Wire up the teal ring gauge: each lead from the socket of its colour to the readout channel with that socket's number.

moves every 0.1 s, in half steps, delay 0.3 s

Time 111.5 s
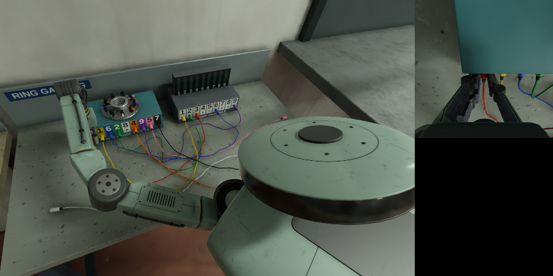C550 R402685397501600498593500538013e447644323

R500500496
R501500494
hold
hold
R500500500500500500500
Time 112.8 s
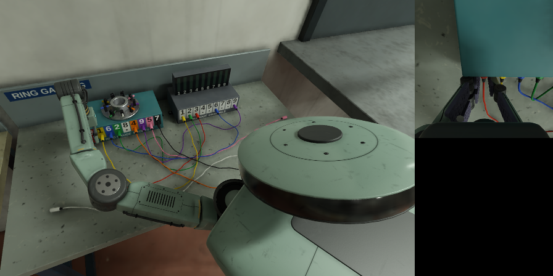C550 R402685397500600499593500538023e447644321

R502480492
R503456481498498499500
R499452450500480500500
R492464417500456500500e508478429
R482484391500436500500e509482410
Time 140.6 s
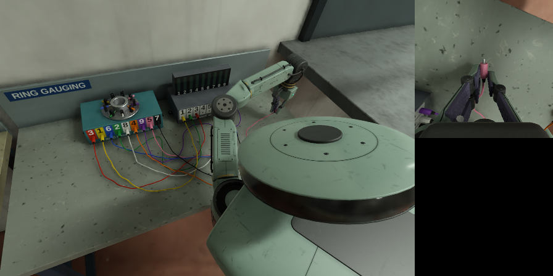C550 R593679450500600502576501436013e520640400

R387498475498442499500
R389496475497442501500
R389496475497442501500
R389496475498442499500e418488441
R386498476498442499500e424488438
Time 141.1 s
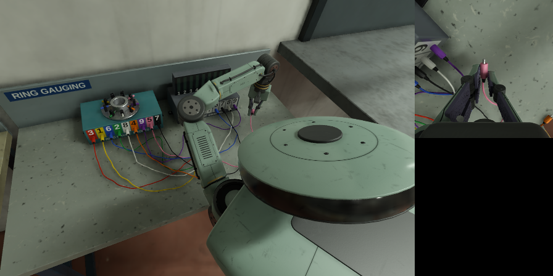C550 R566678444500600501598500479013e493637390

R391500479497446501500e433492438
R399514494499460502500e444504448
R408526508500474500500e455514461
R440532520500488500500
R472530524
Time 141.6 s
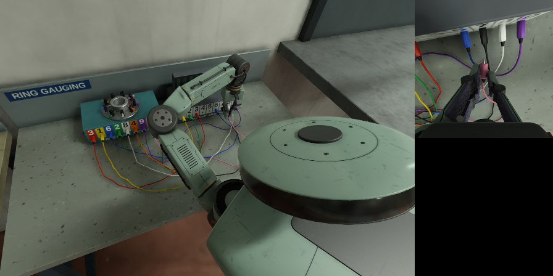C550 R536678438500600501595500530013e473635374

R492520516
hold
hold
hold
R499498506500498500500
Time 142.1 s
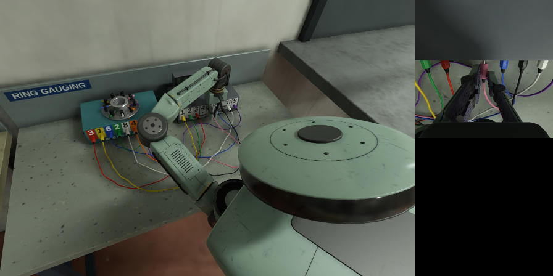C550 R525685443500600501593500538013e470639372

R498498512
R496500516497498501500
R494502515
R493500517
R492500520
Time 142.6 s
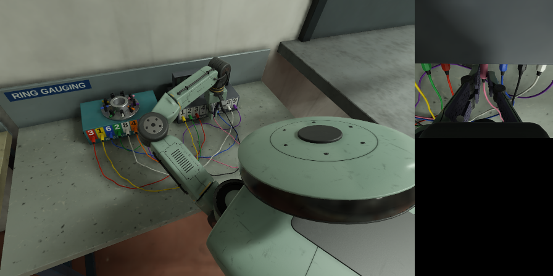C550 R525684444500600500592500539013e471639374

R491500522
R493500517504500500500
R498500508
R501500498
R502500496
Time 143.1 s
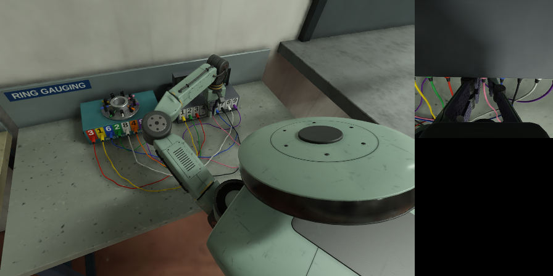C550 R524685447500600498592501539013e473640376

hold
hold
R501498498498500499510
hold
R501500498500500500500
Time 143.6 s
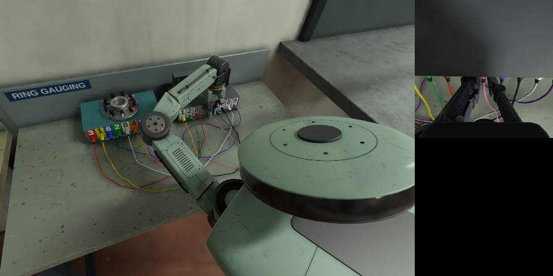C550 R524685447500600500592500539013e472640375

hold
R500500500
hold
R502488496e502488496
R505468491e505478494
R522456475500504500500e506474492
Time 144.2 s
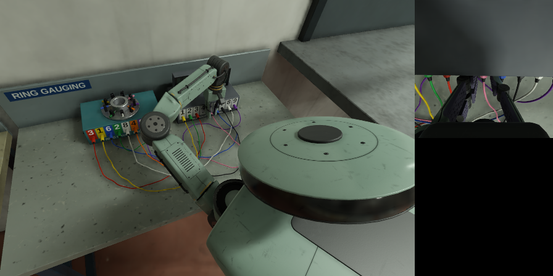C550 R524685447500600500592500539023e472640374

R549456454500512500500e506474492
R575470435500522500500e508480497
R590488428500532500500e511488506
R593502427498536499500e516494513
R595506426498538499500e521498520
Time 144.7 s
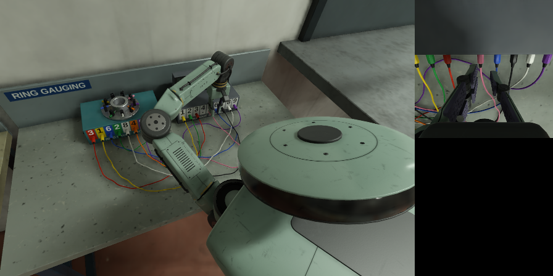C550 R531676439500600501594500533023e473634373

R596506424498538499500e529498527
R595504426498538499500e534496529
R597506427498538499500e543496534
R596506429498538499500e551494536
R594504428498538499500e557492537
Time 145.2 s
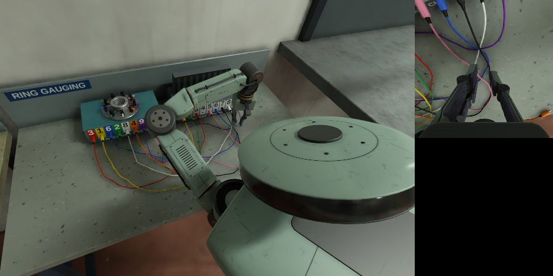C550 R556676419500600500600500500023e479632378

R596504424498540499500e565492539
R595506426498540499500e573504545
R596508424498540499500e586526556
R594512428499536497500e591524550
R594520429499532497500
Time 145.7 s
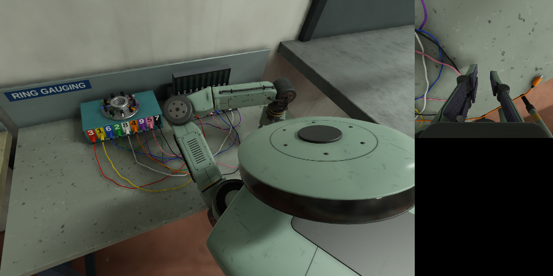C550 R582677399499600500594501465023e496630388

R579524440500524500500
R557522455500514500500
R534514475
R515506490499502497500
hold
